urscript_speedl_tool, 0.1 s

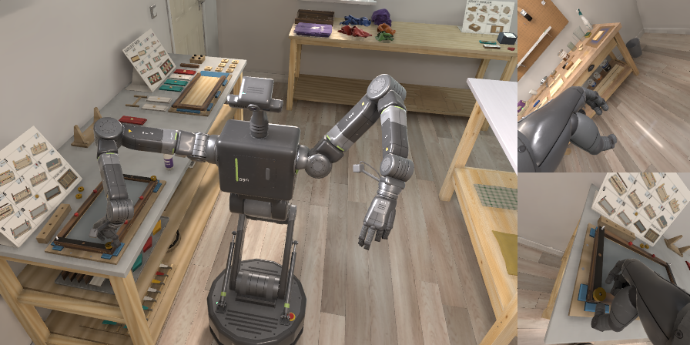R -525 1058 927, 3 100 -3, -86 4 50, 23, tips 17 20 106, 16 74 107, 7 43 74, -10 40 66, -22 39 60. L 334 848 776, 0 100 0, 48 0 88, 46, tips 15 -16 124, 24 -77 125, 6 -77 125, -10 -40 66, -22 -39 60. Base. Camera 1119, 1 62 79, 100 -1 0

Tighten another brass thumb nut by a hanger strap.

speedl(in_tool([0.006, -0.002, -0.004, 0.01, 0.03, 0.08]), a=5) # right
rq_move(192) # right
set_thumb([0.000, 0.000, 0.000]) # right
set_index([0.000, 0.000, 0.000]) # right
set_middle([0.000, 0.000, 0.000]) # right
set_ring([0.000, 0.000, 0.000]) # right
set_little([0.000, 0.000, 0.000]) # right
speedl(in_tool([0.000, 0.000, 0.000, 0.00, 0.00, 0.00]), a=5) # left
rq_move(133) # left
set_thumb([0.000, 0.000, 0.000]) # left
set_index([0.000, 0.000, 0.000]) # left
set_middle([0.000, 0.000, 0.000]) # left
set_ring([0.000, 0.000, 0.000]) # left
set_little([0.000, 0.000, 0.000]) # left
set_base([0.000, 0.000, 0.00])
